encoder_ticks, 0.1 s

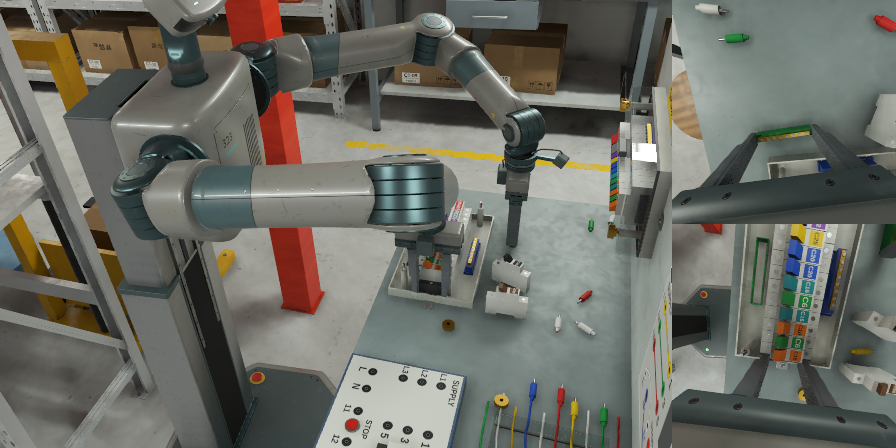R joints 103 10 -123 112 -90 57 14, 490 4 35, 1 1 -100, 100 -9 1, 51. L joints 88 39 -104 90 -92 74 50, 652 246 25, 0 0 -100, -4 -100 0, 99. Torso joints 767. Base. Camera 623 -989 977, -25 76 -61, 97 24 -9
3216,2157,651,3319,1026,2694,2204,51,3046,2486,860,3075,1002,2892,2616,99,767,0,0,2048

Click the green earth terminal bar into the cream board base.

3218,2153,652,3317,1033,2699,2202,38,3044,2487,860,3076,1000,2890,2616,86,767,0,0,2048
